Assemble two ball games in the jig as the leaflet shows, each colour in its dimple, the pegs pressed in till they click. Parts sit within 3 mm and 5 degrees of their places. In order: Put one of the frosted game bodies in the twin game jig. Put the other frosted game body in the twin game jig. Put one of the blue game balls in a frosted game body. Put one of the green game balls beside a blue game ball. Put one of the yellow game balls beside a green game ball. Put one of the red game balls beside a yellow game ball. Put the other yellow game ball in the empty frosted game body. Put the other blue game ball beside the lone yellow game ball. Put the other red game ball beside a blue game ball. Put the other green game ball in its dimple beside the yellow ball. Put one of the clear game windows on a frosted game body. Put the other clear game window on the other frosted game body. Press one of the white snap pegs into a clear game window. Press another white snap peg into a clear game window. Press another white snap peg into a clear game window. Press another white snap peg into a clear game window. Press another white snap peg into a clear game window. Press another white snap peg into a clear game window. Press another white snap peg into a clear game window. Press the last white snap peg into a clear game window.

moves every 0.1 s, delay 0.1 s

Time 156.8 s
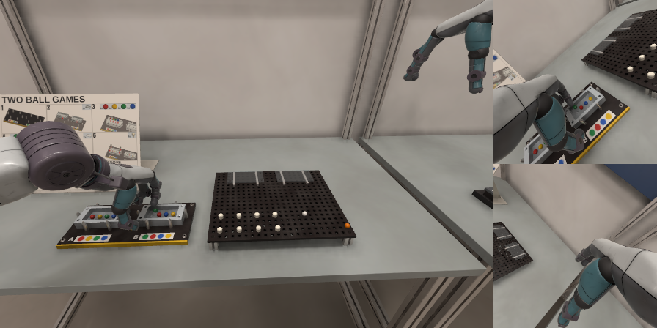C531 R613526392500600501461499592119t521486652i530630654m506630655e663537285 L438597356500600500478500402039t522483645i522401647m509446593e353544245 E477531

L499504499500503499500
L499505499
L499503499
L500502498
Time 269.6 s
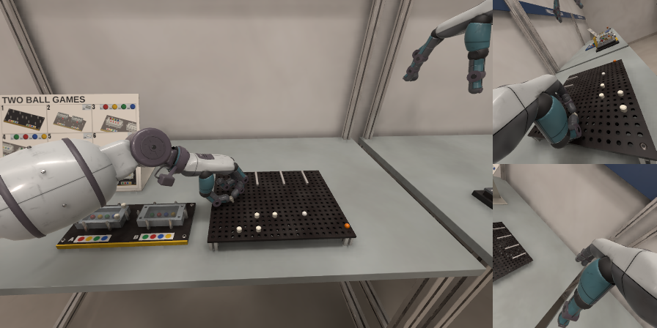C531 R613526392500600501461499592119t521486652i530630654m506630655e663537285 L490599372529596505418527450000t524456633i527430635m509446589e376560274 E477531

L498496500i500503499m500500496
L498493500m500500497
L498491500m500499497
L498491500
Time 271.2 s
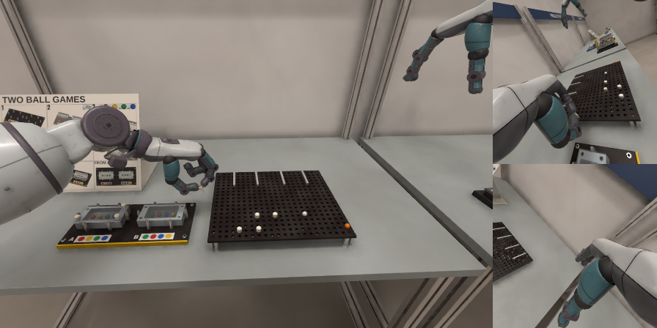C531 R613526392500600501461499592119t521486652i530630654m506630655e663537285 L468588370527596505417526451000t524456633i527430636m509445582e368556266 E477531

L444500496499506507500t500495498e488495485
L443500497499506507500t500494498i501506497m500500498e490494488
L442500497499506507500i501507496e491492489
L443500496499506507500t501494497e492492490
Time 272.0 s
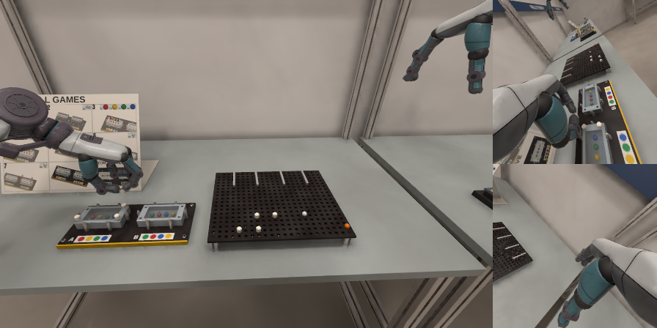C531 R613526392500600501461499592119t521486652i530630654m506630655e663538285 L419588367510599501407510466000t524456633i527430635m509445579e359552255 E477531

L447502497499506507500e498491497
L458506497499506507500
L471510498499505507500
L486514500500503505500
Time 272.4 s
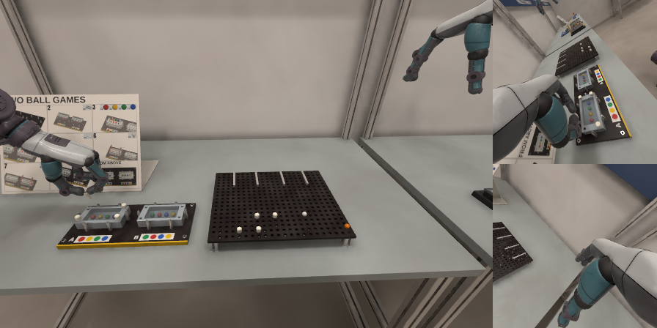C531 R613526392500600501461499592119t521486652i530630654m506630655e663538285 L398591365501600500404501474000t524456633i527430635m509445579e358549253 E477531

L496513501
L500510500t500494498i501507497
L500506500t500496499i501505498
Lt500497499i501504498m500500501
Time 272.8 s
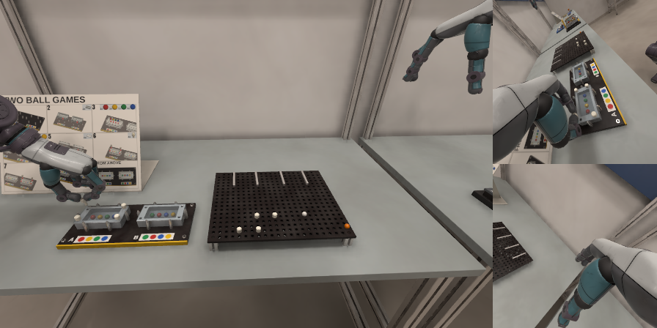C531 R613526392500600501461499592119t521486652i530630654m506630655e663538285 L396594365499600500403499475000t524456634i527430636m509445579e358551253 E477531

Lm500500502
hold
hold
L502501501496500506500
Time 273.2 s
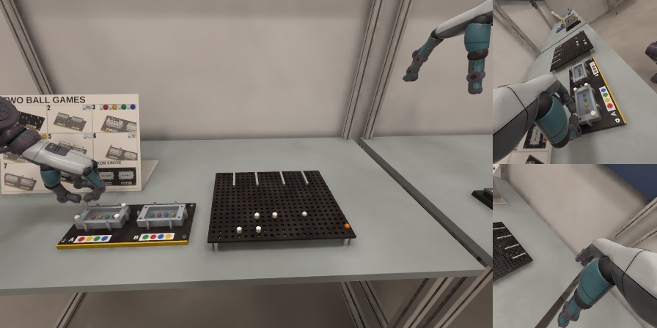C531 R613526392500600501461499592119t521486652i530630654m506630655e663538285 L396595366499600500403499474000t524456634i527430636m509445581e358551253 E477531

L503503501493501512500
L504504502494501510500t501496498m500500501
L501504501t501495498m501500500e503494505
L499505500t501496498m500500499
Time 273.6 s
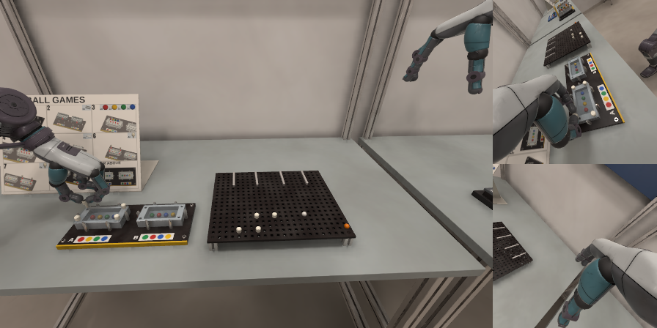C531 R613526392500600501461499592119t521486652i530630654m506630655e662537284 L397596366487599493404486476000t524456634i527430636m509445581e360548257 E477531

L499505499
hold
Lt500494498i500504498
Li501505498m500500499
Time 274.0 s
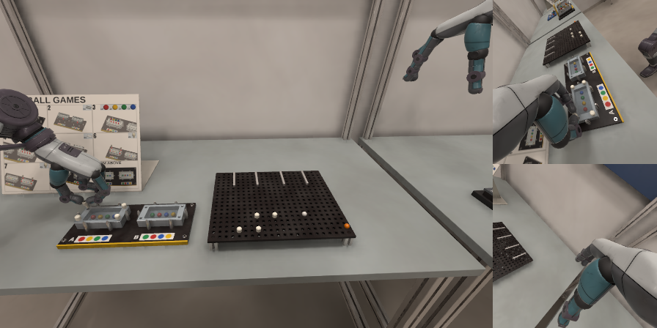C531 R613526392500600501461499592119t521486652i530630654m506630655e663538285 L397597366487599494404486476000t524456633i528430635m509445580e360547258 E477531

Lt501493497
Lt501492497i501507497
L499500500
L499496500
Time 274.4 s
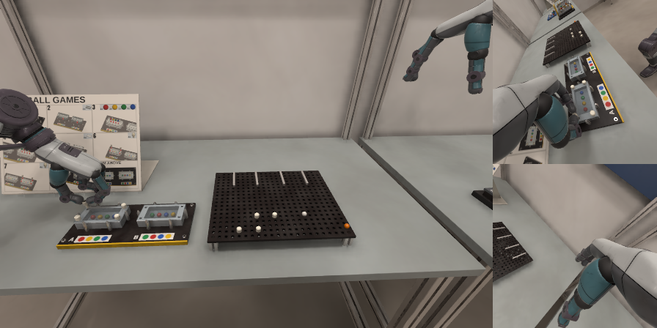C531 R613526392500600501461499592119t521486652i530630654m506630655e663538285 L397597366487599493404486476000t524456633i527430635m509445579e360547258 E477531

L500494501t501494497i501506497
L500494500t500496498i501504497
Lt500497499i501504498
L500499500m500500501
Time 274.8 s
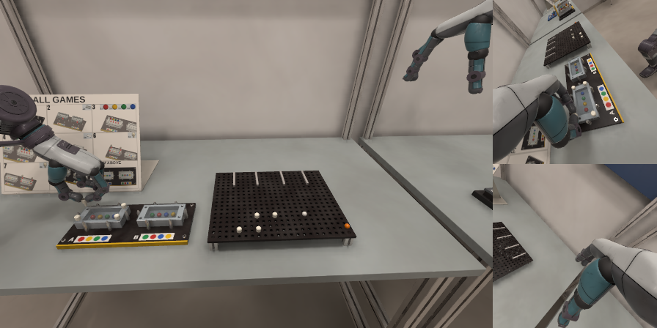C531 R613526392500600501461499592119t521486652i530630654m506630655e663537285 L397595366487599493404486476000t524455633i527430636m509445579e360547258 E477531

Lm500500502
hold
hold
hold
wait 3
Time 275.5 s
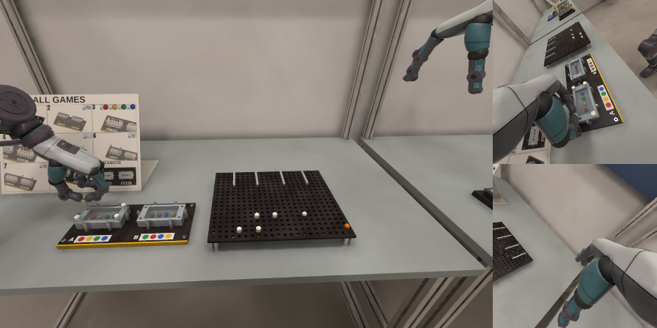C531 R613526392500600501461499592119t521486652i530630654m506630655e663537285 L397595366487599493404486476000t524456634i527430636m509445581e360547258 E477531

L499501499503500496500
L498503499505499493500
L497505498503499494500
L499506499501500497500
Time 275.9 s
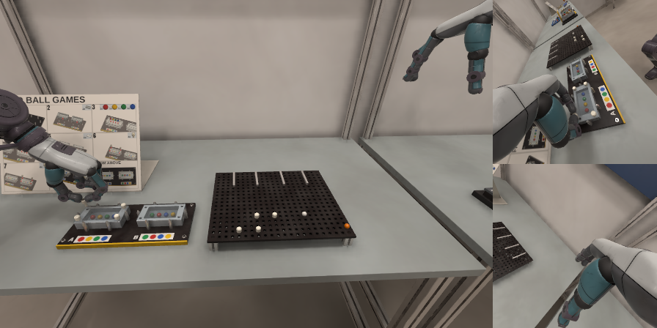C531 R613526392500600501461499592119t521486652i530630654m506630655e663538285 L397595366493600497404493475000t524456634i527430636m509445581e359549255 E477531

L500505500m500500501
L501505500
hold
L500502500
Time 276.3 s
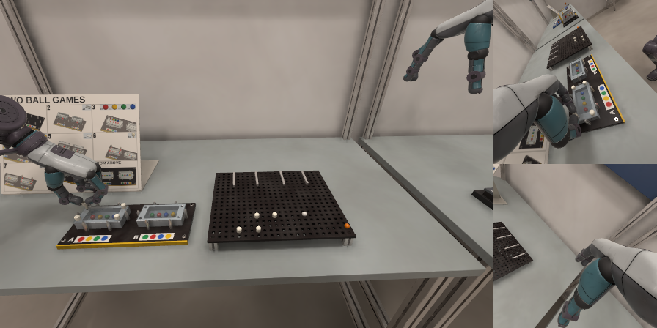C531 R613526392500600501461499592119t521486652i530630654m506630655e662538285 L396597365495600498403494475000t524456634i527430636m509445582e358551254 E477531

Lt501496498i501505497m500500499
Lt501495498m500500498
L500502500t501494497i501506496
L500504500t501493497i501507496m500500498
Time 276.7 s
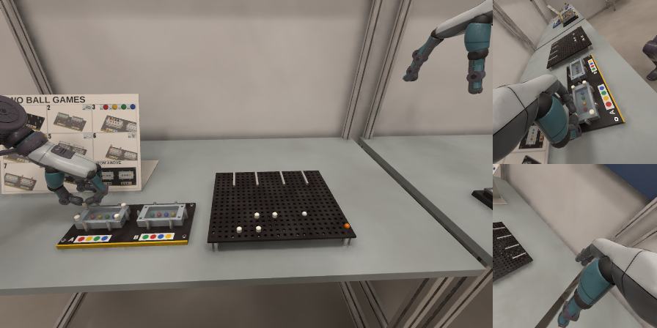C531 R613526392500600501461499592119t521486652i530630654m506630655e663538285 L396597366495600498403494475000t524456633i527430636m509445581e359551255 E477531

L500507500
L500510500e500502500
L500511500e499501498
L500510500
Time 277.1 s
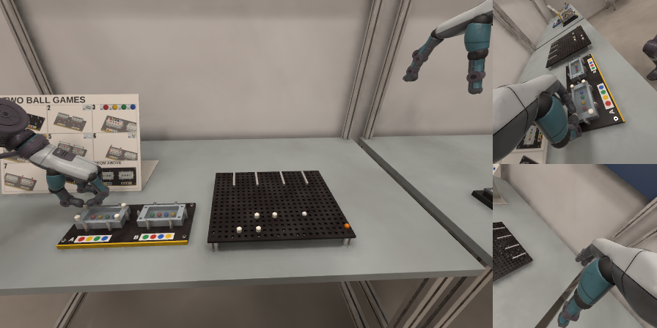C531 R613526392500600501461499592119t521486652i530630654m506630655e663538285 L397599366495600498403494475000t524456633i527430635m509445579e359551255 E477531

L500511500
hold
hold
L500504500
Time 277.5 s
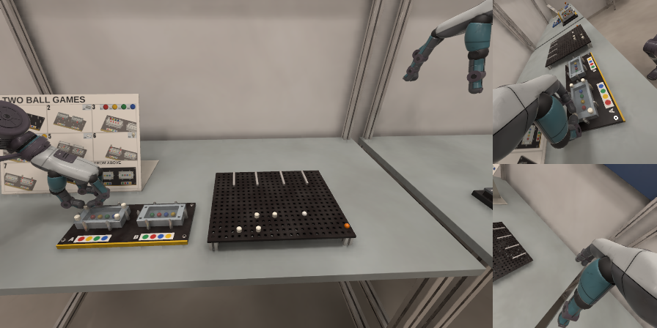C531 R613526392500600501461499592119t521486652i530630654m506630655e663537285 L397600366495600498403494475000t524456633i527431635m509445579e359551255 E477531

L499502500
hold
L500502500
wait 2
L500501500t501496499i501503499
Lt500501500i500501500
Li500499500
hold
Lt500501500i500498500
Lt500502500
Lt500506501i499495500m500500501
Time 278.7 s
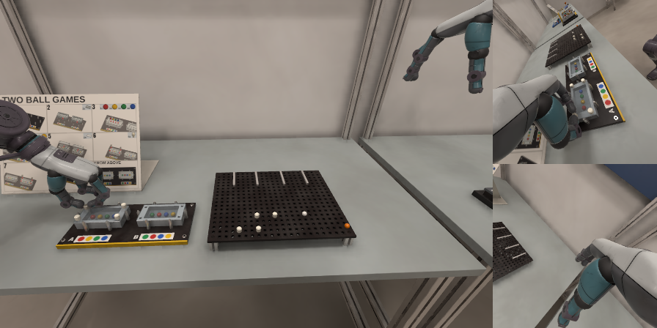C531 R613526392500600501461499592119t521486652i530630654m506630655e663537285 L397600366495600498403494475000t524457633i527429635m509445579e359551255 E477531

L500500500t500507500i499494500m500501506
L500497500t500503500m500500507
L500492500t500499500m500500507
L502486499m500500507
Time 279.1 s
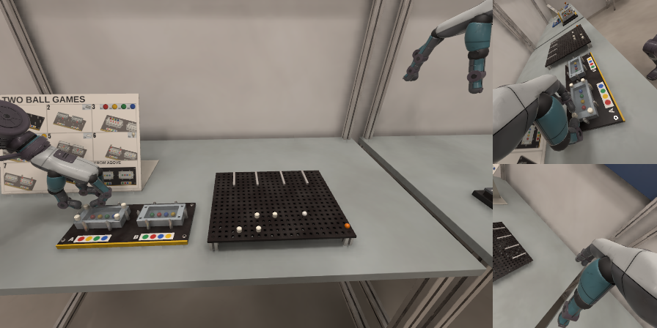C531 R613526392500600501461499592119t521486652i530630654m506630655e663537285 L397600365495600498403494475008t524463633i526423635m509445584e359551254 E477531

L506480499m500501506
L518479497m500500504
L535484494m500500502e500492501
L548493491500499500500e499495499
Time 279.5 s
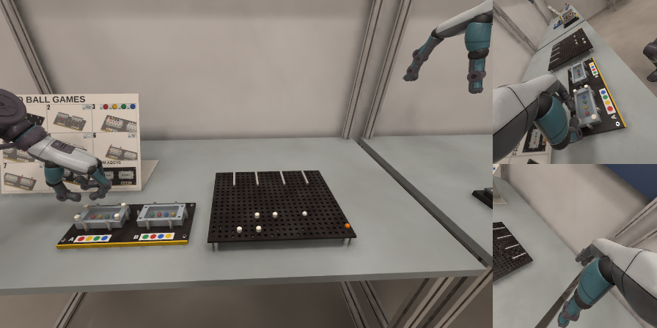C531 R613526392500600501461499592119t521486652i530630654m506630655e663537285 L400593365495600498403494475007t524461634i526423635m509446592e358549255 E477531

L554498490500497499500e499498498
L556500489501496499500e500501500
L556499489501495498500e501502501
L556500489501495498500e503500505
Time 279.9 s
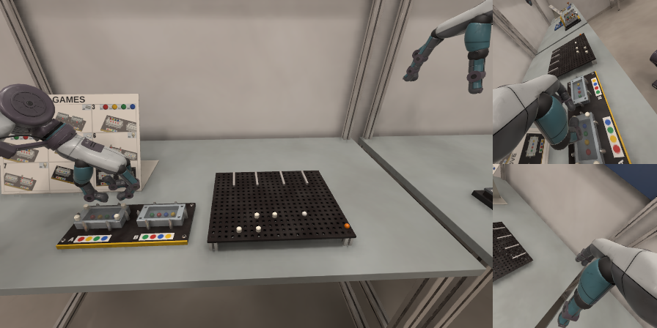C531 R613526392500600501461499592119t521486652i530630654m506630655e663537285 L421591361494600498404494471007t524461634i526423635m509446592e358547255 E477531

L556500489501495498500
L556500489501496498500
L556500489501496498500e508499511
L556500490501495498500e510496514
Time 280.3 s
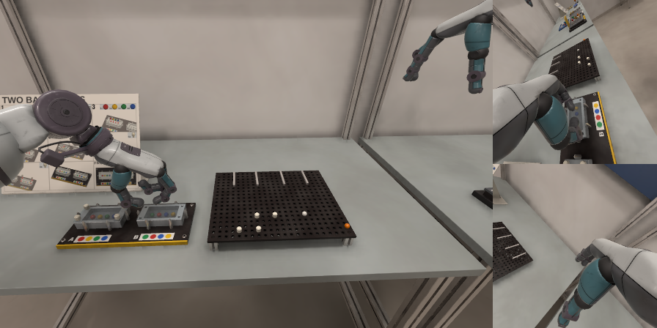C531 R613526392500600501461499592119t521486652i530630654m506630655e663537285 L444591356496600499406496465007t524461634i526423635m509446592e360547257 E477531

L556500490501495498500e511496515
L556500489501495498500e513497517
L556500489501495499500e515496519
L556500489501495499500e518495521
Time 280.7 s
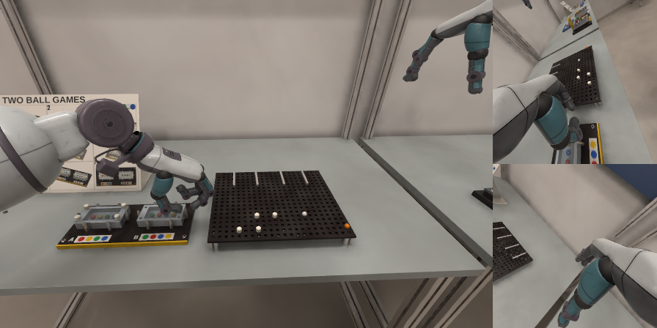C531 R613526392500600501461499592119t521486652i530630654m506630655e663537285 L468591351498600499409498458007t524461634i526423635m509446592e365545264 E477531

L554500490501496498500e520495522
L547503491501496498500
L535509493501495498500
L521512496
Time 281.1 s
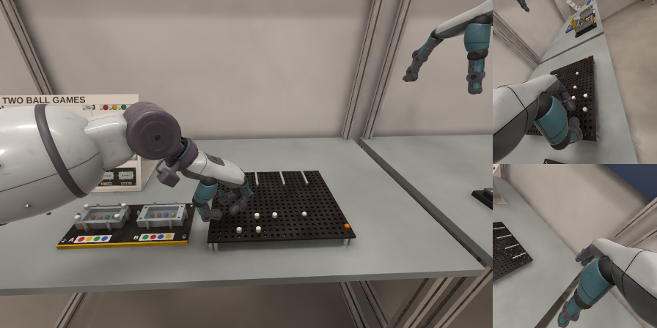C531 R613526392500600501461499592119t521486652i530630654m506630655e662538285 L490592347499600500412499452007t524461634i526423635m509446592e373543273 E477531

L508515498500498499500
L502513499
L500508500
L500503500
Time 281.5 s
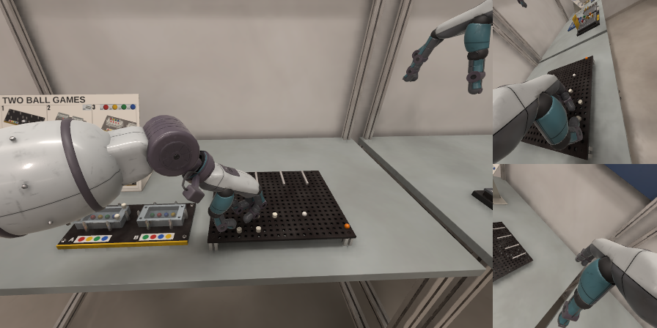C531 R613526392500600501461499592119t521486652i530630654m506630655e663538285 L496597346500600500414500449007t524461634i526423635m509446592e375546275 E477531

hold
hold
hold
L499504500
L499508500e499501499
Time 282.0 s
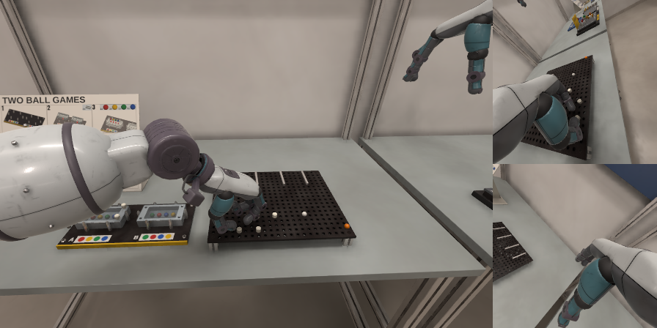C531 R613526392500600501461499592119t521486652i530630654m506630655e663538285 L496598346500600500414500449007t524461634i526423635m509446592e375547275 E477531

L499510500
L500507500
L500505500
hold
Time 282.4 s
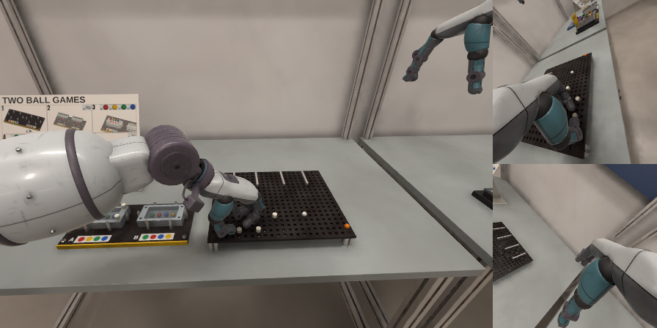C531 R613526392500600501461499592119t521486652i530630654m506630655e663538285 L495601346500600500414500449007t524461634i526423635m509446592e375548275 E477531

hold
hold
Lt500496500i500503500
Lt500495500i500505500
hold
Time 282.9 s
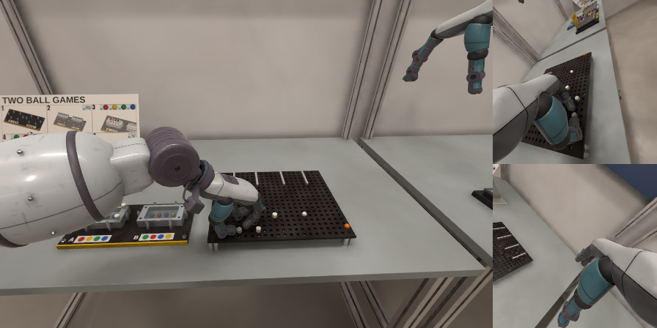C531 R613526392500600501461499592119t521486652i530630654m506630655e663538285 L495602346500600500414500449004t524459634i526424635m509446592e375548275 E477531

Lt500496500i500505500
Li500505500
Lt500501500i500502500
Lt501499498i501502498
Lt501497498i501502498m500500497
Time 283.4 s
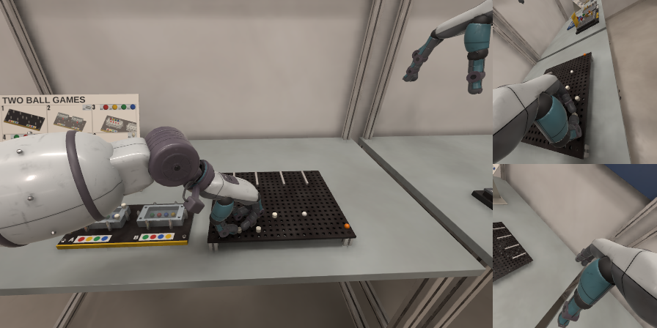C531 R613526392500600501461499592119t521486652i530630654m506630655e663538285 L495601346500600500414500449000t524456634i527429636m509446592e375548275 E477531

Lt501495498i501503499m500500496
L500500500t500496499i500503499
L500498500t500497499m500500496
L500495500t500496498i500504498
